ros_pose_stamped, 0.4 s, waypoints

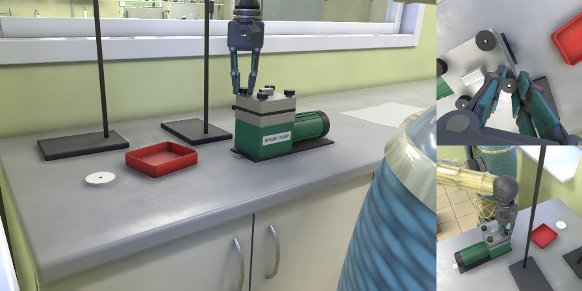R 733 -261 167, 1 0 -100, 68 74 0, 21. Camera 33 302 320, 77 -54 -32, -57 -82 2
pose: {position: {x: 0.7334, y: -0.2613, z: 0.1667}, orientation: {x: 0.363, y: 0.932, z: 0.001, w: 0.003}}
gripper: {position: 0.0206}

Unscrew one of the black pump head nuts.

pose: {position: {x: 0.7356, y: -0.2606, z: 0.1680}, orientation: {x: 0.186, y: 0.983, z: 0.002, w: 0.003}}
gripper: {position: 0.0318}
